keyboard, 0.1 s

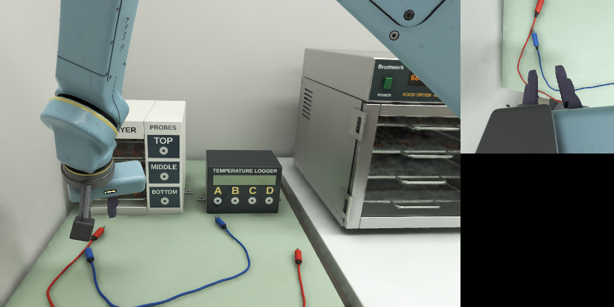R -210 274 492, -20 91 37, 89 0 46, 27. Camera 396, 1 32 95, 100 -4 0

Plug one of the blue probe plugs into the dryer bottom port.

> a7 f15 w6
